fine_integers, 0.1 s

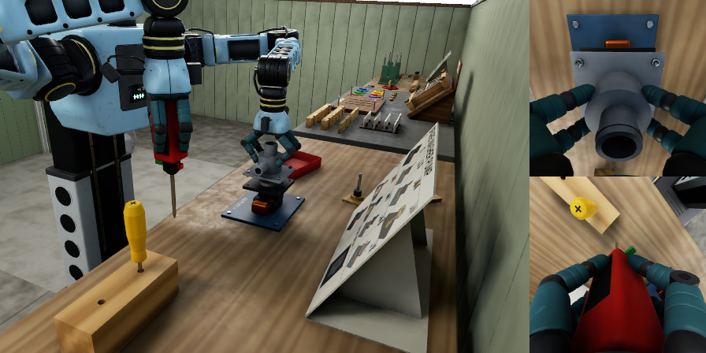R 379 -270 1122, -1 3 -100, -71 71 3, 17, tips 19 -16 129, 19 17 130, -19 18 130, -19 -17 130. L 414 74 978, 1 0 -100, 100 0 1, 40, tips 19 28 114, 19 -28 115, -19 -29 116, -19 30 116. Base. Camera 758 -763 1326, -36 85 -39, 91 41 5
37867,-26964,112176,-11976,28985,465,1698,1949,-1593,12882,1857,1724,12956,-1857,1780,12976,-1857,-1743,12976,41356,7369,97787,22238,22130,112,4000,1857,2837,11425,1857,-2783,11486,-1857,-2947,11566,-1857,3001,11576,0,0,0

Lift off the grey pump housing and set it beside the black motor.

37839,-26977,112267,-11973,28979,471,193,1825,1251,11224,2057,-2482,9859,-1857,-2542,9862,-1857,2538,9790,41481,7375,100838,22241,22141,101,2500,1859,1646,10918,1857,-973,10584,-1857,-915,10574,-1857,854,10553,18,-12,5
